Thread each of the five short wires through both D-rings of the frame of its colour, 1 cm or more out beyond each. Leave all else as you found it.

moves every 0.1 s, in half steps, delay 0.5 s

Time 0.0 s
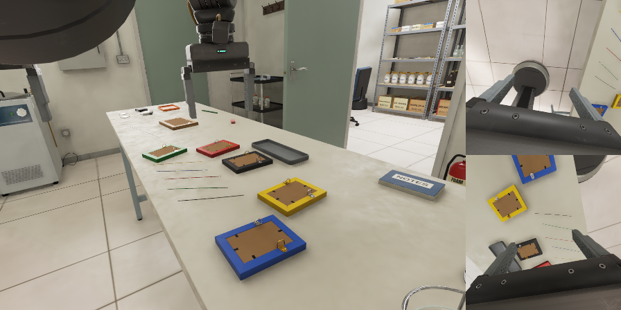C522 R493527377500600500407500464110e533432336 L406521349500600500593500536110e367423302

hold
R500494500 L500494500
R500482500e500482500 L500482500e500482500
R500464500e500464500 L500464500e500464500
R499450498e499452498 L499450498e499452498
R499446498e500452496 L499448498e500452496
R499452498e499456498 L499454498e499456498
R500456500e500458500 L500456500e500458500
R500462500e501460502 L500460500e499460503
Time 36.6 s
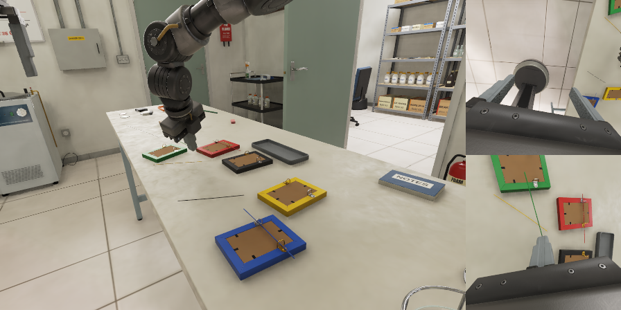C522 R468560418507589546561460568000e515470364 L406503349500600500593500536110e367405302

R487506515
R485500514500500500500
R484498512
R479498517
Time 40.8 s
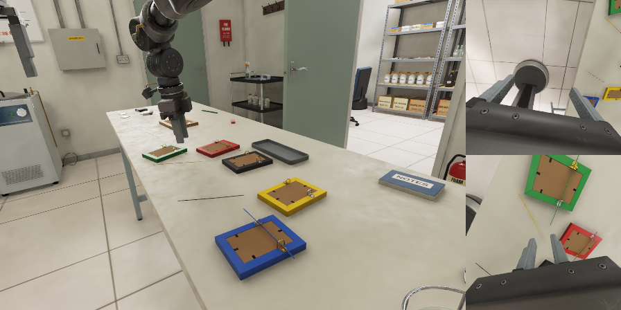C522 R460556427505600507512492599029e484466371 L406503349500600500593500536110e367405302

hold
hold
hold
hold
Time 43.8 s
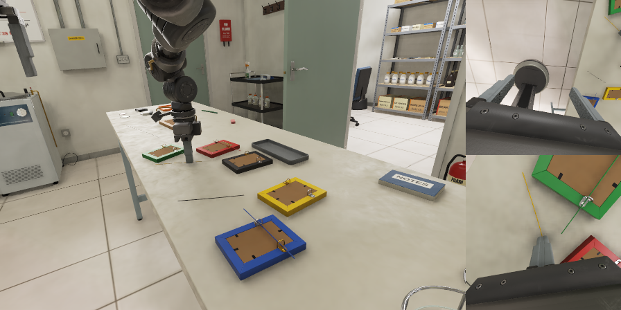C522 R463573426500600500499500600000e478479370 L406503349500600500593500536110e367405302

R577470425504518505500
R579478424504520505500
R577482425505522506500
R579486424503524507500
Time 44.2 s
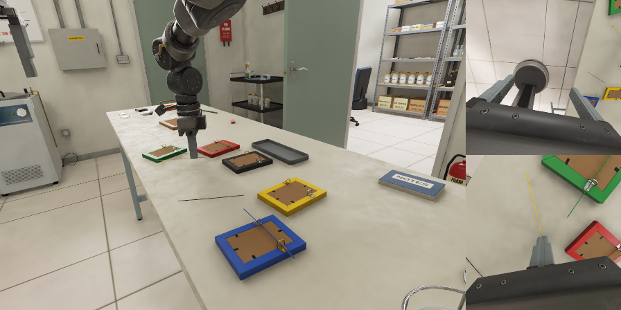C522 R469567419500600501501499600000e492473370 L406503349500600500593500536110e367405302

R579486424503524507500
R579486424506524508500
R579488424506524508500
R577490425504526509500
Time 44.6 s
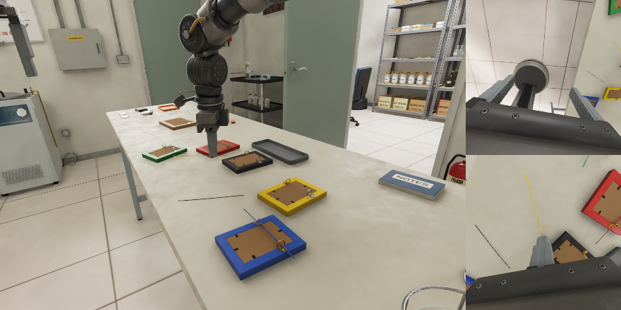C522 R486561404497600506514495599000e522466361 L406503349500600500593500536110e367405302

R577492425504526509500
R575494426505526511500
R577494425505526511500
R579494424505526511500
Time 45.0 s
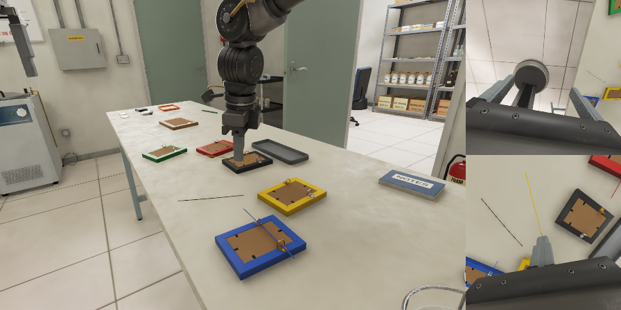C522 R502558388493599511531492595000e546466345 L406503349500600500593500536110e367405302

R579496424505526511500e545510363
R579496424503526512500e533518362
R577496425504528513500
R575498426504528513500
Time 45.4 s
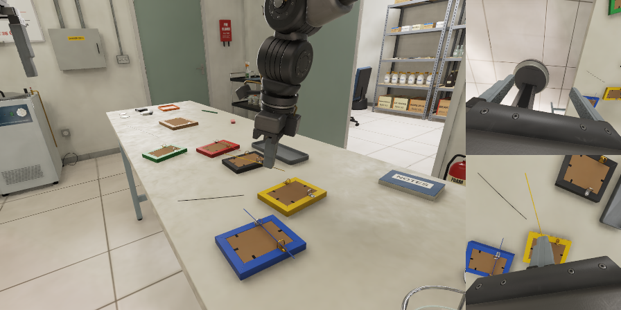C522 R518556373488598517550491586000e563468322 L406503349500600500593500536110e367405302

R576500428504526513500
R569500436503524512500e494508392
R557502443503520510500e490508411
R541502460502514508500e491506440
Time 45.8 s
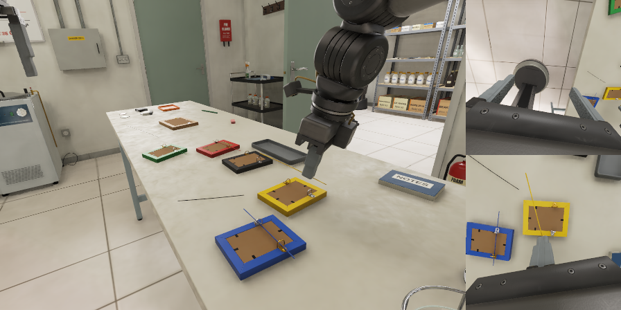C522 R535555357484596523566493575000e573470293 L406503349500600500593500536110e367405302

R526502476500508504500e493502463
R511502490499504503500e497502484
hold
R500500500
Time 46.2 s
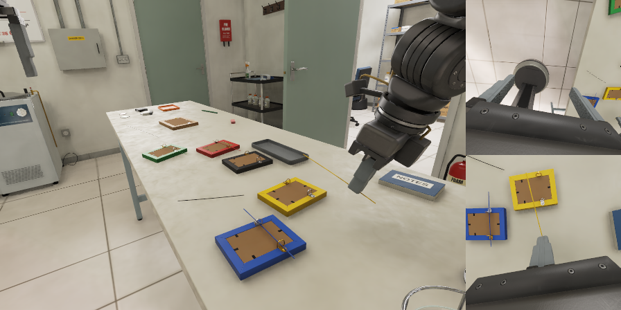C522 R550555342480593529579498561000e574472267 L406503349500600500593500536110e367405302

hold
hold
hold
hold
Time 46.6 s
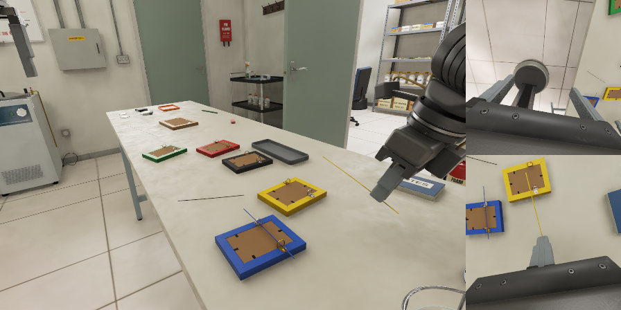C522 R555556337478593531582500557000e573473258 L406503349500600500593500536110e367405302

R500508500496500495500
R500516500488500490500
R500524500480500485500
R500530500476500483500
R499534503476500483500
R498536501477500485500
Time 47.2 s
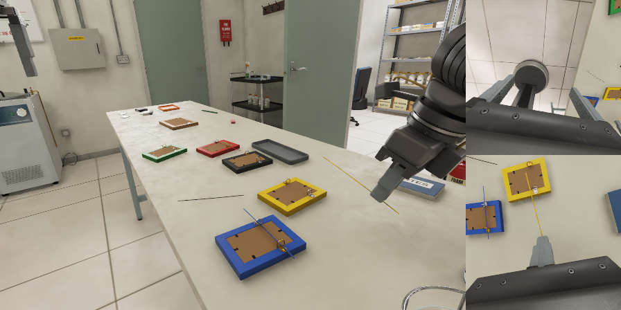C522 R555556337479593530582500557000e573473258 L406503349500600500593500536110e367405302

R497534504480500487500
R496528506486500489500
R492516511
R489506514497500499500
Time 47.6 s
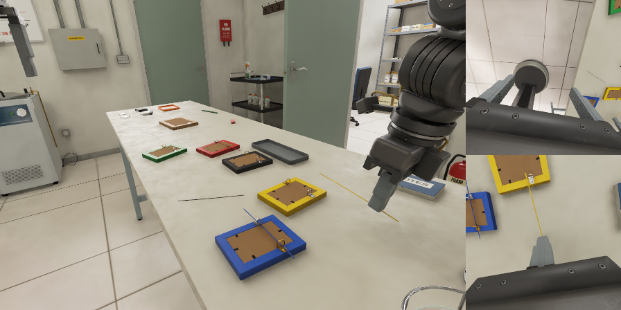C522 R555562337489598517582500557000e574470269 L406503349500600500593500536110e367405302

R489500514
R487500515
R485500520
R484500526
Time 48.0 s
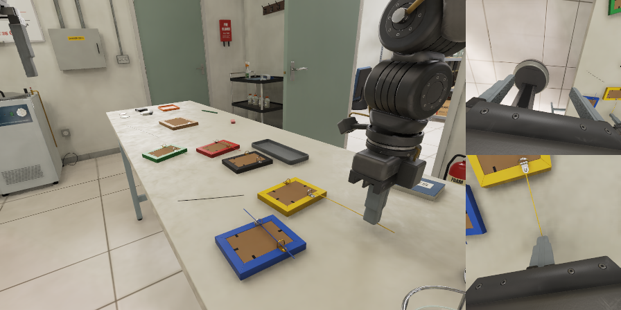C522 R555568339497600504582500557000e574469285 L406503349500600500593500536110e367405302

R481498529
R477498531
R477500531
R477500531
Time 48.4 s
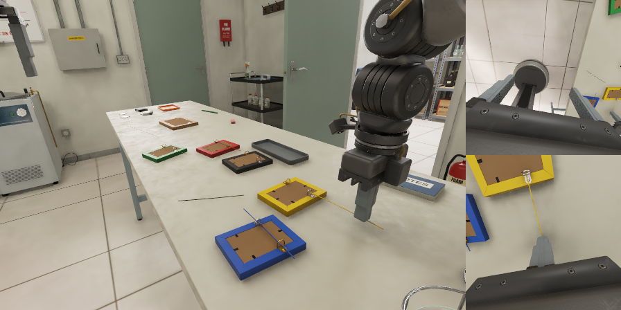C522 R552569342497600504582500557000e574469290 L406503349500600500593500536110e367405302

R480498527
R483498524
R484500521
R484500521
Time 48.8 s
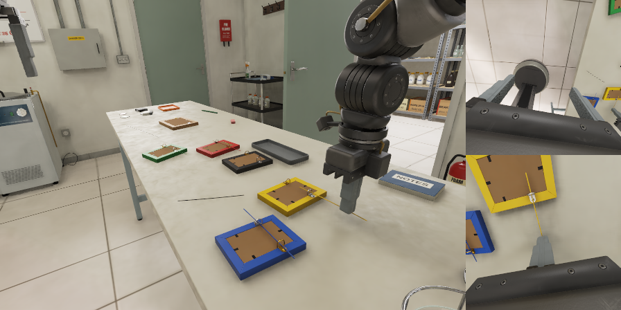C522 R548569348497600504582500557000e573469297 L406503349500600500593500536110e367405302

R485500523
R482500527
R484500526
R485500520
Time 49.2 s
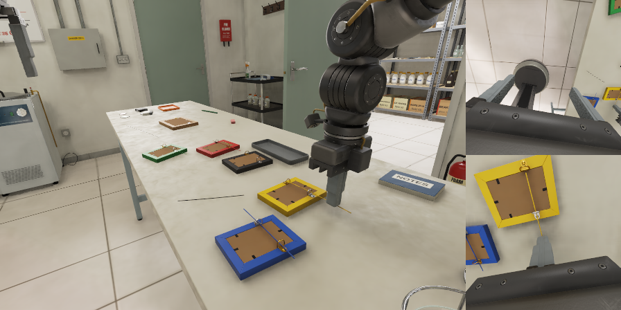C522 R544569354497600504582500557000e571469304 L406503349500600500593500536110e367405302

R492500511
hold
hold
hold
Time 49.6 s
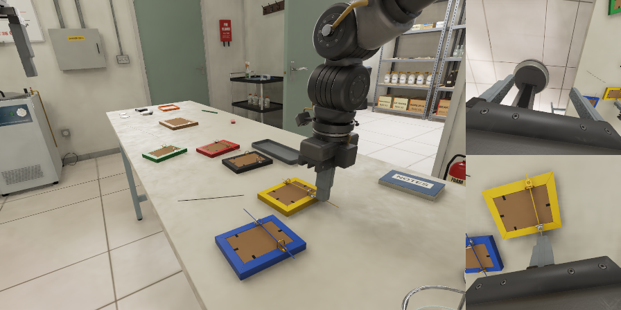C522 R541569359497600504582500557000e569469310 L406503349500600500593500536110e367405302

R500500500500500500513
hold
hold
hold
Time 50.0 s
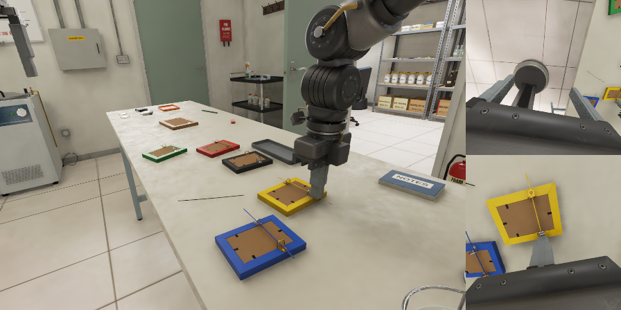C522 R539569361497600504582500557000e567469313 L406503349500600500593500536110e367405302

R499498498
hold
hold
R497478499
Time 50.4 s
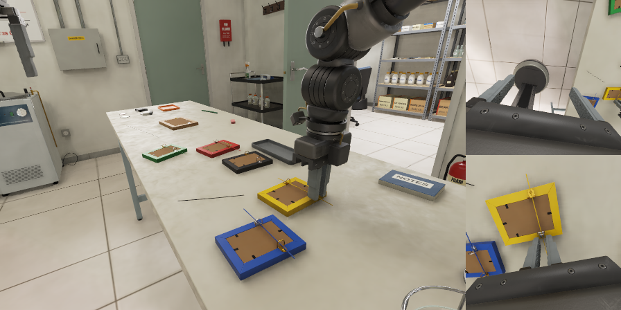C522 R539569361497600504582500557013e567469313 L406503349500600500593500536110e367405302

R490456498499498498503
R463438502499488498503
R435436509499474498506
R414450515499456498500
R403472520498442496504e465486575
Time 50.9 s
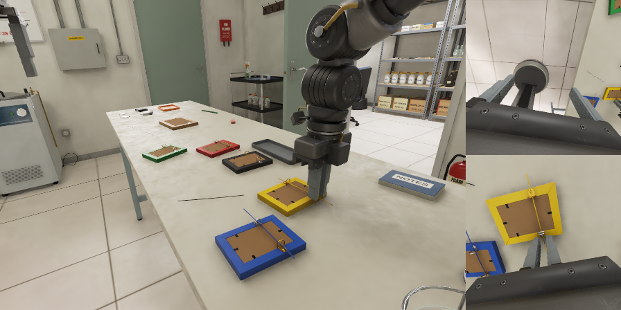C522 R539568361497600503582500557013e568469313 L406503349500600500593500536110e367405302

R400490524498436496500e451482588 Le500498504
R403500525498434496504e445482589
R405508524499434498500
R408512520499436498500
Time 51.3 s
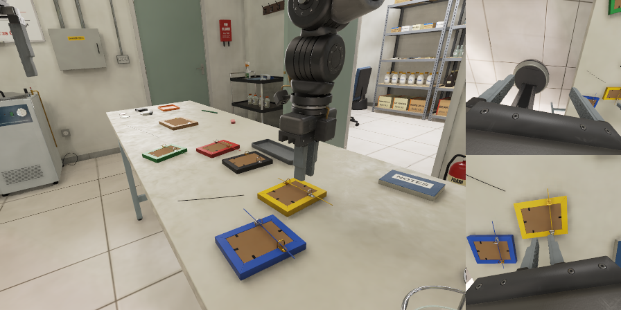C522 R530556362498600503574499567019e567468314 L406503349500600500593500536110e367405302

R419518517497442499500
R432520515497452499503
R454520511500468500500
R475516508500480500500
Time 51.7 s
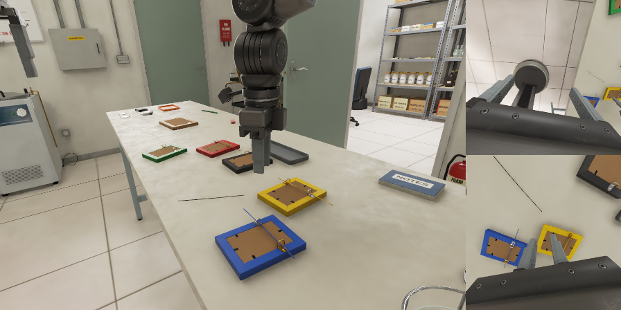C522 R509554367499600502536499593027e558465331 L406503349500600500593500536110e367405302

R490510503
hold
hold
hold
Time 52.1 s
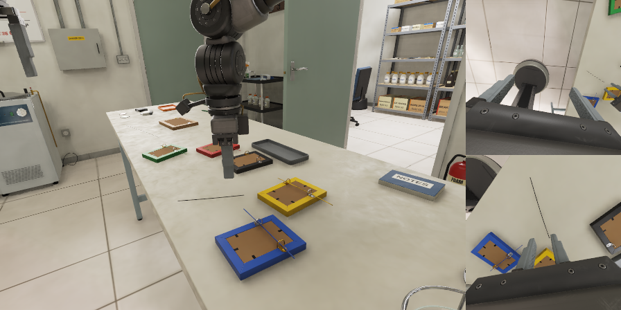C522 R493558371500600500497500600030e545465346 L406503349500600500593500536110e367405302

hold
hold
hold
R503522501500500500497
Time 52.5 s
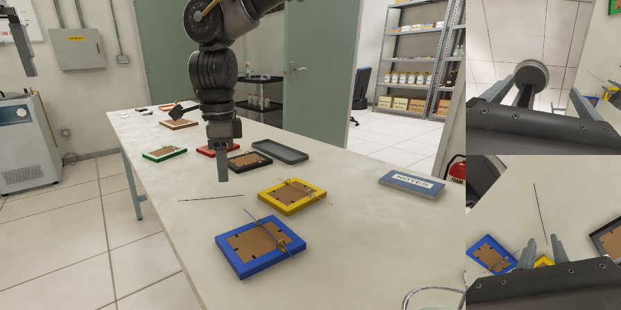C522 R491560371500600500492500600030e541466349 L406503349500600500593500536110e367405302

R506544504500498500496
R508556503
R506552504500500500497
R503540501
R500524500503500501497
Re498500501
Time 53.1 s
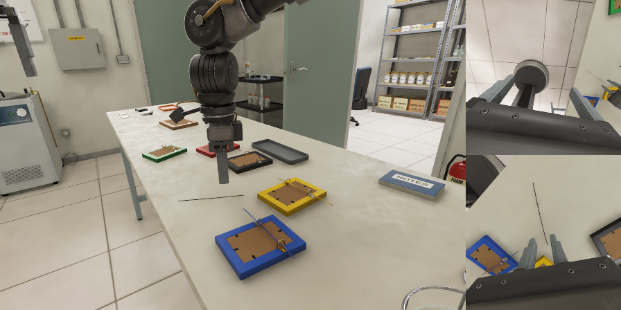C522 R492563372500600500492500600026e541467349 L406503349500600500593500536110e367405302

R502502499500500500497
hold
R501502502500500500497
hold
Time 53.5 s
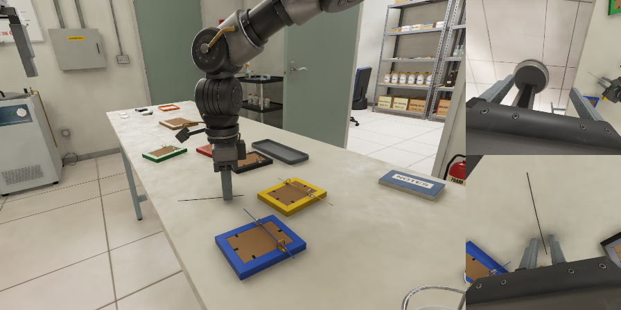C522 R493573372500600500491500600020e540472350 L406503349500600500593500536110e367405302

R500502500500500500497
hold
R500502500500500500497
hold
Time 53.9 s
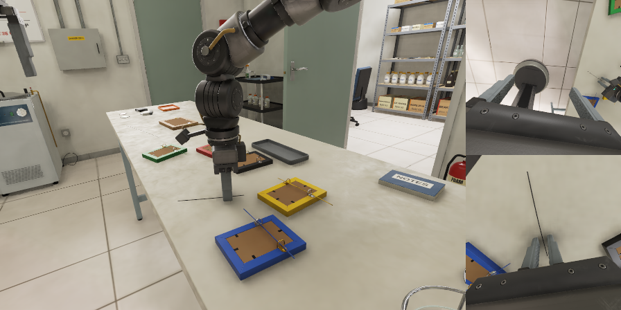C522 R493573372500600500491500600015e539472350 L406503349500600500593500536110e367405302

R500504500500500500497
R500502500
hold
hold
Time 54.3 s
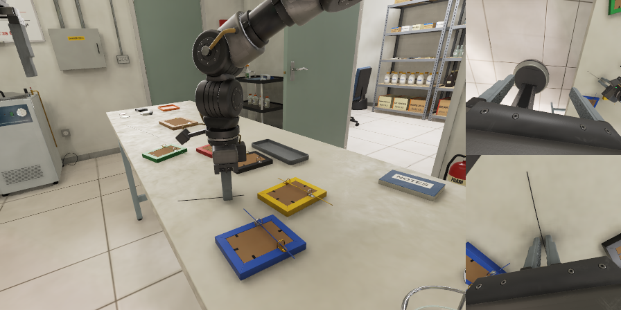C522 R493573372500600500491500600007e539472350 L406503349500600500593500536110e367405302

R507480501
R515456504503504501500
R539438512506522504500
R562436519511542508500
R575448522515556513500
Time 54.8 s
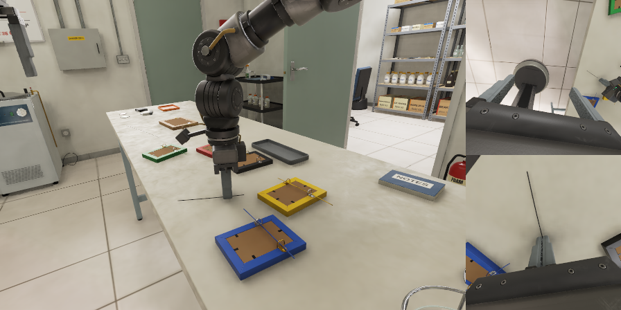C522 R493573372500600500491500600001e539472350 L406503349500600500593500536110e367405302

R574464520516562515500
R570476521513564518500
R567482523512566521500
R563488520513564523500
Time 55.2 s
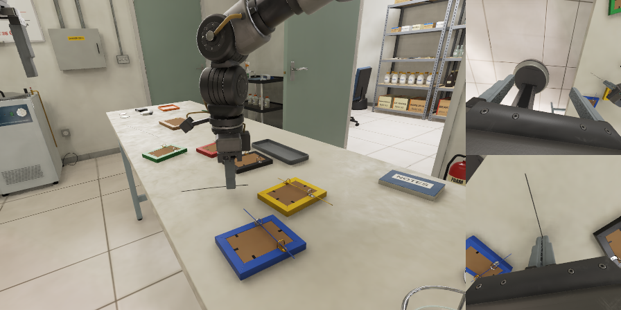C522 R497566374499600502497498600001e545468346 L406503349500600500593500536110e367405302

R562492519511562523500
R557496517509556522500
R549498514508548521500
R532502511505534515500
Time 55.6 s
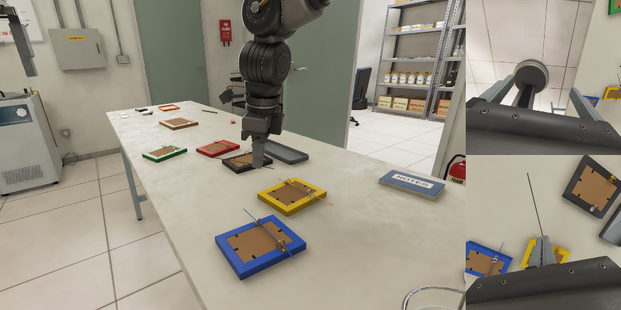C522 R512557378492599515541490591001e559467329 L406503349500600500593500536110e366405302

R519504506504520509500
R508502503503510505500
hold
hold
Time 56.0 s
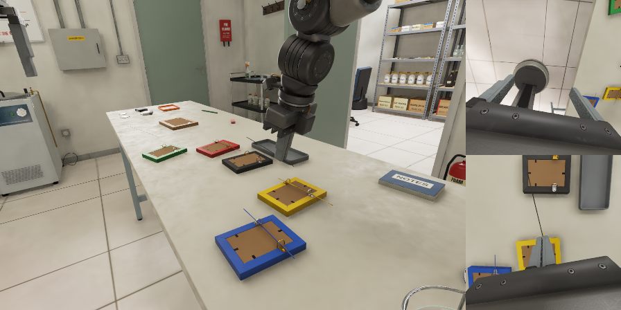C522 R525555382485595527577494563001e567468315 L406503349500600500593500536110e366405302

hold
hold
hold
hold
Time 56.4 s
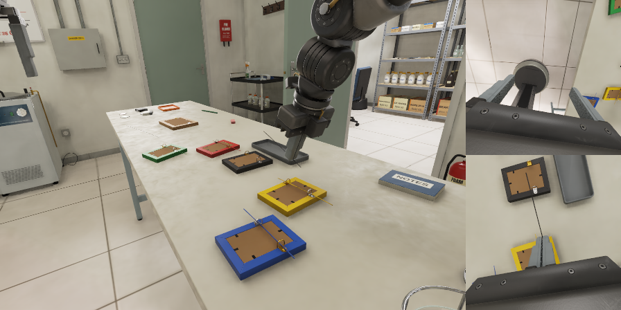C522 R530556384482593533588500548001e569468310 L406503349500600500593500536110e367405302

R497508499494500496500
R498516501487500491500
R499524503479500488500
R498530501476498487500
R498536501473498486500
R498536501475500485500e456500575 Le502500499
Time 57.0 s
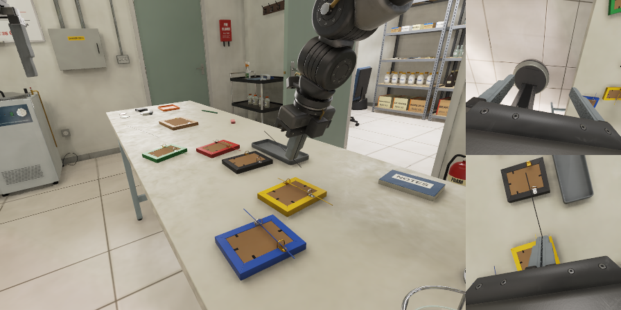C522 R531556384482593533588500548001e569468310 L406503349500600500593500536110e367405302

R497534504479500488500
R497528508487500491500
R494518510491500495500
R490506516
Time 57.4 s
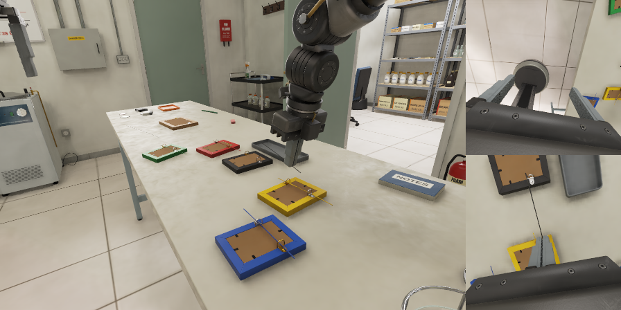C522 R530561384490598518587500549001e564468320 L406503349500600500593500536110e367405302

R490500516
R491500518
R486498522502500499500
R484498526
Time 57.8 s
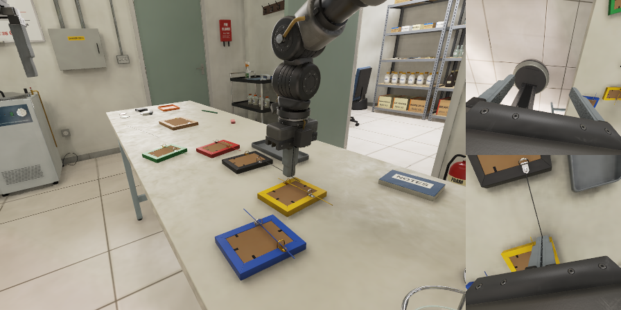C522 R530568385497600505587500549001e556469334 L406503349500600500593500536110e367405302

R484500530
R481500534
R481500534
R481498534
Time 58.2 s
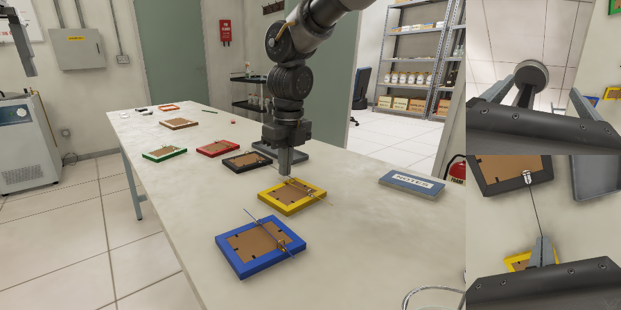C522 R528569389498600504587500549001e552469338 L406503349500600500593500536110e367405302

R484498530
R485498525
R486500522
R486500522
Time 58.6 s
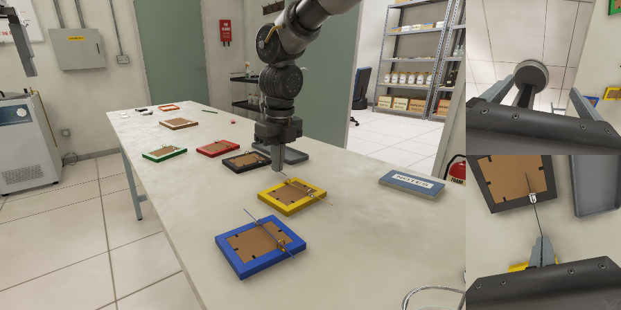C522 R524569396498600504587500549001e547469343 L406503349500600500593500536110e367405302

R487500524
R484500528
R485500525
R486500522
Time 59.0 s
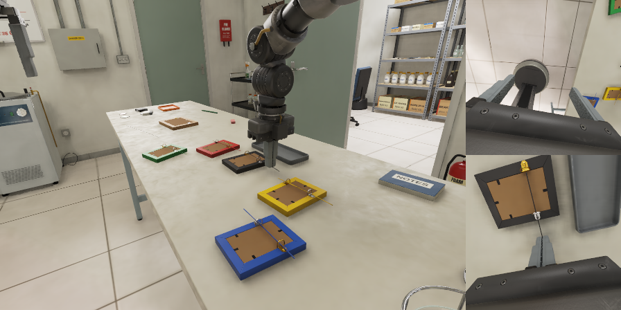C522 R521569402498600504587500549001e542470348 L406503349500600500593500536110e367405302

R493500512
hold
hold
hold
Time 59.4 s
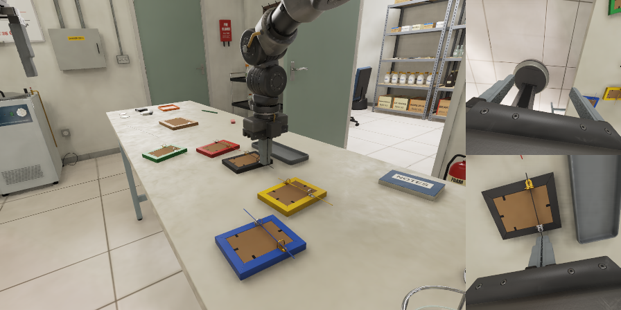C522 R518569407498600504587500549001e537471352 L406503349500600500593500536110e367405302

hold
R500498500500500500512
hold
hold
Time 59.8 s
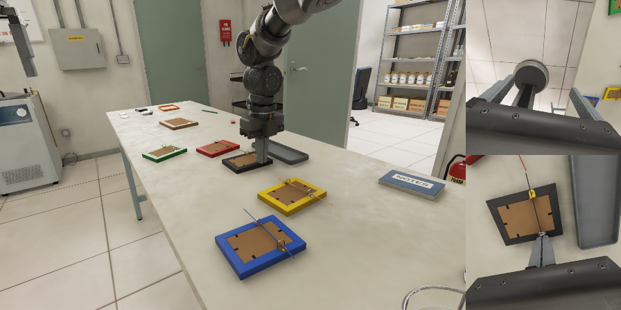C522 R516569409498600504587500549001e534471355 L406503349500600500593500536110e367405302

hold
hold
hold
R499484498
R500466496500500500524
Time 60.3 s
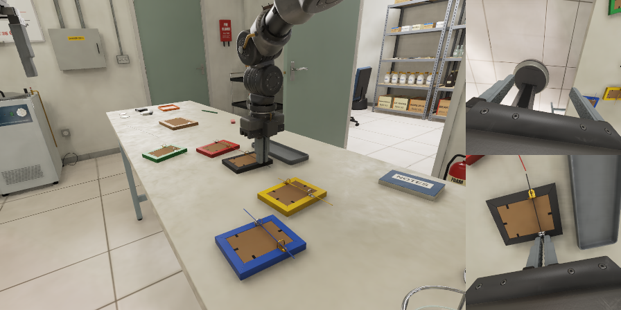C522 R516569409498600504587500549013e534471354 L406503349500600500593500536110e367405302

R502442495503500501500
R504428494504500503540
R504428494504500503535e526462481
R502442495505500502535
R499460498505500502500
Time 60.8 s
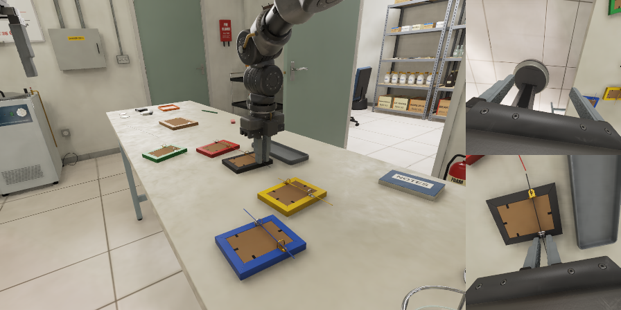C522 R516568409498600504587500549013e534471354 L406503349500600500593500536110e367405302

R500476500
R500488500501500502500
hold
hold
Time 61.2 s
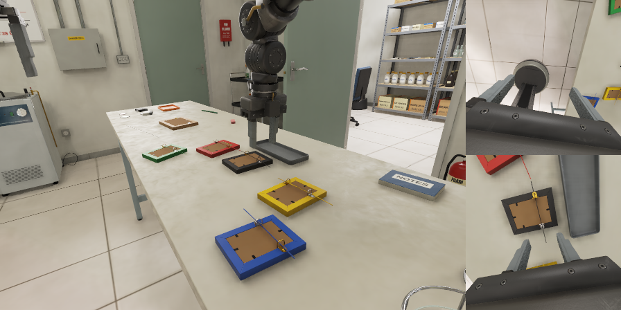C522 R517554408497600507587500549060e540464350 L406503349500600500593500536110e367405302

hold
hold
hold
hold
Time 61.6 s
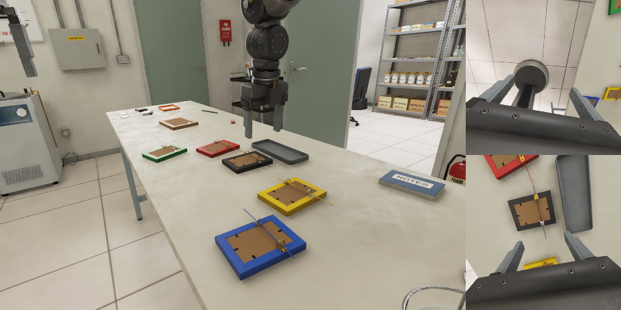C522 R517548408495599509587499549081e542461348 L406503349500600500593500536110e367405302

hold
hold
hold
hold
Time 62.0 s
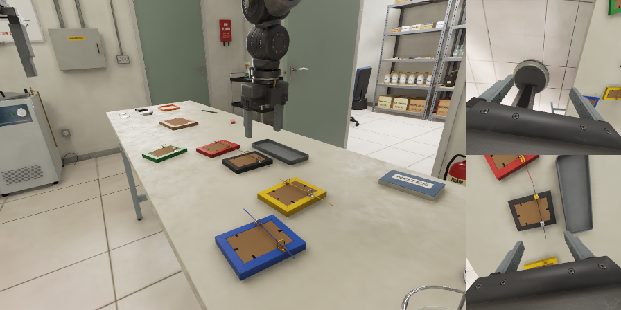C522 R517548408495599509587500549081e543461348 L406503349500600500593500536110e367405302

hold
hold
hold
hold
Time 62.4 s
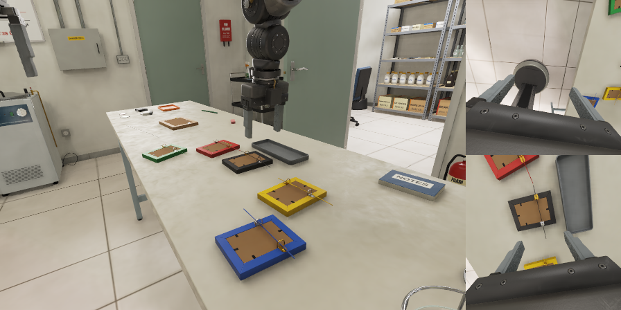C522 R517548408495599509587500549081e543461348 L406503349500600500593500536110e367405302

done
